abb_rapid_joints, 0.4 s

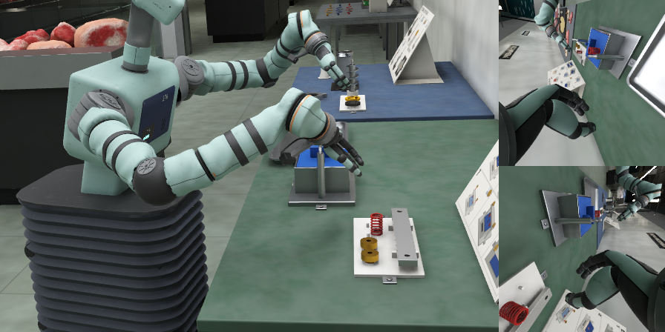R joints 71 56 -25 80 118 -81 -62, 680 -210 126, 65 12 -75, -17 99 1, 38, tips 13 14 104, 20 64 105, 6 64 105. L joints 62 72 -10 115 105 -90 -7, 573 256 200, 58 20 -79, -34 94 0, 22, tips 13 -22 105, 20 -56 105, 6 -57 106. Torso joints 135. Base. Camera 891 -1468 558, -31 90 -31, 95 31 -6
T_ROB_R: MoveAbsJ [71.2,56.0,-24.6,80.4,118.2,-80.7,-62.3], vmax, fine, tool0;
T_ROB_R: g_MoveTo 37.8;
T_ROB_R: Set_thumb [12.7,13.9,104.0];
T_ROB_R: Set_index [19.7,64.5,105.3];
T_ROB_R: Set_middle [5.8,64.3,104.8];
T_ROB_L: MoveAbsJ [61.8,72.0,-10.4,115.1,104.6,-89.7,-6.9], vmax, fine, tool0;
T_ROB_L: g_MoveTo 22.2;
T_ROB_L: Set_thumb [12.6,-22.0,104.5];
T_ROB_L: Set_index [19.6,-56.4,105.4];
T_ROB_L: Set_middle [5.6,-57.0,105.8];
Set_torso [134.5];
Set_base [0.0,0.0,0.0];

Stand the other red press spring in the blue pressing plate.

T_ROB_R: MoveAbsJ [69.5,54.3,-21.5,67.8,120.9,-83.3,-75.8], vmax, fine, tool0;
T_ROB_R: Set_thumb [12.8,13.7,104.0];
T_ROB_R: Set_index [19.7,64.1,105.3];
T_ROB_L: MoveAbsJ [61.8,72.1,-10.3,115.1,104.6,-89.7,-6.8], vmax, fine, tool0;
T_ROB_L: Set_thumb [12.6,-22.1,104.5];
T_ROB_L: Set_index [19.6,-56.5,105.4];
T_ROB_L: Set_middle [5.5,-57.1,105.7];
